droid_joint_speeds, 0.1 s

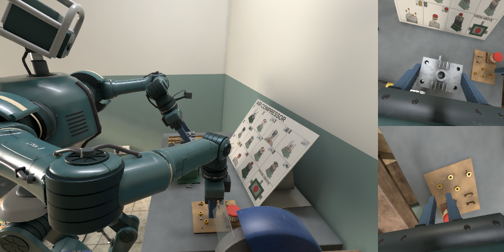R joints 92 36 -103 86 -88 78 -124, 516 -183 63, 0 0 -100, 11 99 0, 22. L joints 92 30 -85 119 -116 93 87, 459 69 182, 50 0 -86, -1 -100 0, 83. Torso joints 393. Base. Camera 432 -598 497, 4 92 -38, 100 -5 -1

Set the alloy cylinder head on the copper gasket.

[0.00, 0.00, 0.00, 0.00, 0.00, 0.00, 0.00, 0.80, -0.14, 0.00, -0.12, 0.02, -0.20, -0.09, 0.06, 0.31, 0.000, 0.000, 0.000, 0.00]
